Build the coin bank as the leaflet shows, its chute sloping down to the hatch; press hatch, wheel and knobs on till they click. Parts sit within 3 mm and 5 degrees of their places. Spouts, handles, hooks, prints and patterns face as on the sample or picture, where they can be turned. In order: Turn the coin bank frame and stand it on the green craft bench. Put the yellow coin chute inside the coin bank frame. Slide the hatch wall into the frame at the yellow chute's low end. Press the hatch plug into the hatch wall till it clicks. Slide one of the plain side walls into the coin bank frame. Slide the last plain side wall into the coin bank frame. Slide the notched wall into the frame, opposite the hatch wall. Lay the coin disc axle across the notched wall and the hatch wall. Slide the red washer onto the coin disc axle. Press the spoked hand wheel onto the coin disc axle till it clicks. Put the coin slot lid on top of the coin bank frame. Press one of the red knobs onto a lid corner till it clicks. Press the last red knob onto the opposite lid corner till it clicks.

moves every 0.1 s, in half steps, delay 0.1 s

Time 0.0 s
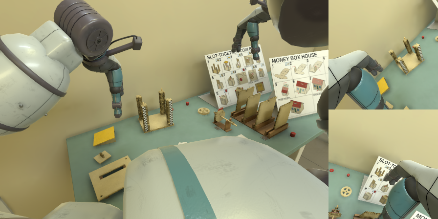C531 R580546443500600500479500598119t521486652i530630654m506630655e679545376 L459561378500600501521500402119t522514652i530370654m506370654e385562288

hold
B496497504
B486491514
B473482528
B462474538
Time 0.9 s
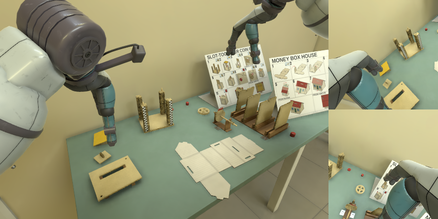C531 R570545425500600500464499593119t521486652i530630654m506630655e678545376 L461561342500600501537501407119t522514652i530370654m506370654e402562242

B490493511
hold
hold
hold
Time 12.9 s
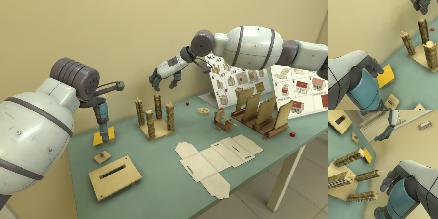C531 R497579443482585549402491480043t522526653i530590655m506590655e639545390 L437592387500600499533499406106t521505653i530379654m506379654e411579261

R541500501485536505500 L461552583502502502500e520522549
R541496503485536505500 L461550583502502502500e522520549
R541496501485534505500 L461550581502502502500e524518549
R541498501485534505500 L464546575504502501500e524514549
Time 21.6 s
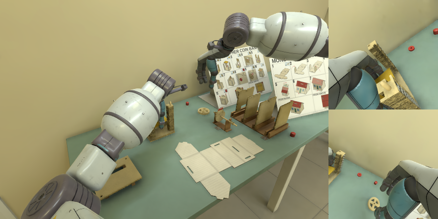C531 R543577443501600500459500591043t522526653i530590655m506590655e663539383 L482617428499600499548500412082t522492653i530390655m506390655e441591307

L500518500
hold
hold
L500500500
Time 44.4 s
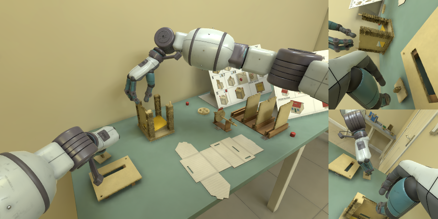C531 R471584421489599495412488453020t522537654i530578655m506578655e594549388 L431611381447571546442509419011t521464653i523420654m508446593e404558231

hold
hold
hold
R498512502502498498500 L498510500
R499528504 L498520502500502502500
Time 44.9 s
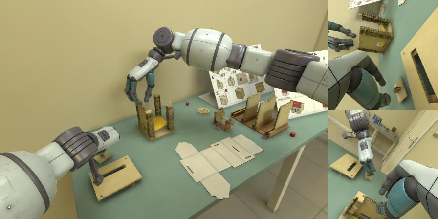C531 R471584421490599495413489452020t522537654i530578655m506578655e593549388 L431611381447571546442509419011t521464653i523420654m508446593e404558231

R499552504 L498532502
R498568502e504530499 L500536502
R500576500e506532499 L500530502
R500572500 L500520500
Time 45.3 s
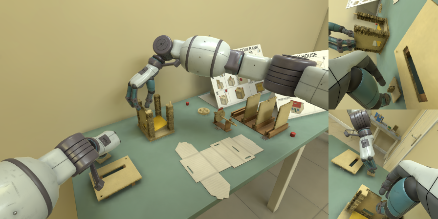C531 R470595422491599495414490451020t522537654i530578655m506578655e593555387 L431618382446570547441508420011t521464653i523420654m508446593e404561232

R500556500 L500510498
R500538500
R500516500
hold
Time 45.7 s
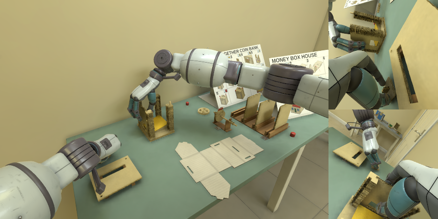C531 R470606422491599495414490451020t522537654i530578655m506578655e593560387 L431620382446570547441508420011t521464653i523420654m508446593e404561232

R500500498
hold
Rt500504500i500498500m500498500 Lt500498500
Rt500507500i500495500m500495500 Lt500495500i500503500
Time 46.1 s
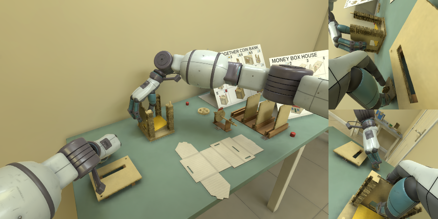C531 R470606422491599496414490451020t522537654i530578655m506578655e593560387 L431620382446570547441508420011t521464653i523420654m508446593e404561232

Ri500495500m500495500
Rt500507500i500494500m500495500 Lt500496500
Rt499506500i500494500m500495500 Lt500496500i500503500
Rt499506500i500494500m500495500
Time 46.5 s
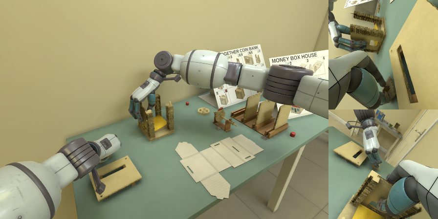C531 R470606422491599496414490451006t522545654i530572655m506572655e593560387 L431620382446570547441508420004t521459653i524423654m508446592e404561232

Rt500500499i500498500m500495500 Lt500496500i500503500
Rt501507497i500495498m500498499 Lt500496500i500503500
Rt502519493i500489495m500495497 Lt500496500i500503500
Rt503530489i499483493m500493496 Lt500496500i501503500
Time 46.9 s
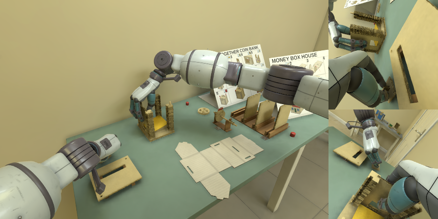C531 R470606422491599496414490451002t522546654i530569655m506569655e593560387 L431620382446570547441508420000t522454653i524427655m508446592e404561232

Rt503531487i499481492m501491495 Lt500496500i501503500
R500500500 Lt500501500i500501500
Lt501491497i501509497m500500499
Lt502481492i503519492m500501496
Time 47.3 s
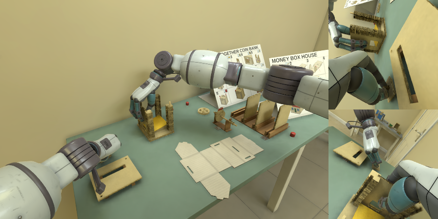C531 R470606422491599496414490451000t521549653i529569655m506569654e593560387 L431620382446570547441508420000t522453653i524428655m508446592e404561232

Lt503472488i505526488
Lm500500496
Lm500500496
Lm500500496
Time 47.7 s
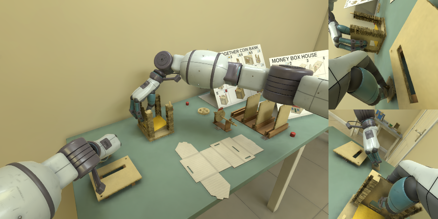C531 R470606422491599495414490451000t521549653i529569655m506569654e593560387 L431620382446570547441508420000t521450652i525430654m508446588e404561232

Lm500500496
L500498502
R500502500 L500486502502500498500m500500496
R500504500500502500500 L503472504501498496500
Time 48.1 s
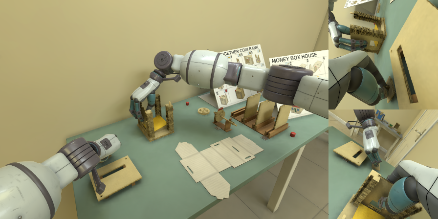C531 R470606422491599495414490451000t521549653i529569655m506569654e593560387 L431619382447570547441509420000t521450652i525430654m509446583e404561231

R500506500 L508470511500490486500m500500497
R500508502 L513476518498482476500m500499498
R500510502 L516484524497478470500
L514486526499478470500
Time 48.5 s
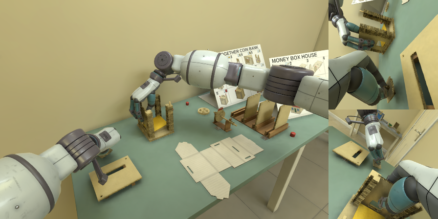C531 R470606422490599496413490452000t521549653i529569655m507570654e594560387 L433614384452577542450515415000t521450652i525430654m509445580e404561235

L514490526499478470500e501500528
L517492528499478470500
L517494528499478470500
L519496527499478468500
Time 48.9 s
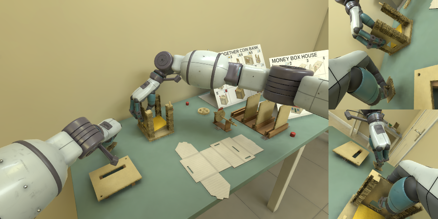C531 R470606422490599496413489452000t521549653i529569655m507570654e594560387 L437612389464587535469524408000t521450652i525430654m509445580e405562242

L516498526499478468500
L517496528501478469500
L517498528499478470500
L517498528499478470500
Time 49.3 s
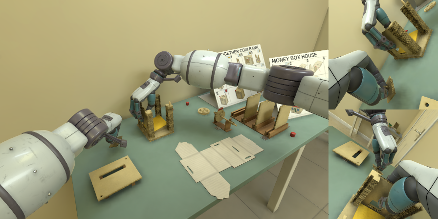C531 R470606422490599496413490452000t521549653i529569655m507570654e594560387 L441611395480593530490529405000t521450652i525430654m509445580e406565248

L517498528499478470500
L516498526501478469500
L516500526499478468500
Rt503528488i500480491 L514500526499478468500e506508523
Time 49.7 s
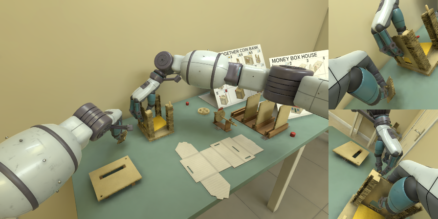C531 R470606422490599496413490452000t521549653i529569655m507570654e594560387 L446611400498596528512528405000t521450652i525430654m509445580e407568253

L517498528499478470500t505475489m500499499
L516498526499478470500
L516500526499478470500
L516502526499478470500
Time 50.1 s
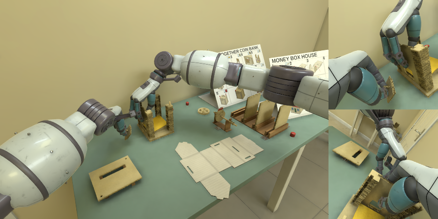C531 R470606422490599496413489452000t521549653i530569654m507569654e594560387 L450610405516595528533521408000t522450652i525430654m509444579e409571259

L514508524499478470500
L514510522501478469500
L516516522501478467500
L514518522499478468500e511522516
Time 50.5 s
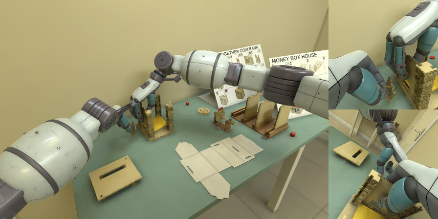C531 R470606422490599496413489452000t521549653i530569654m507569654e594560387 L454612410533589532551511415000t522450652i525430654m509444579e411576262

L513520520499480470500e511520516
L513518518499480472500e510520511
L510516515500484478500
L508510511500490486500
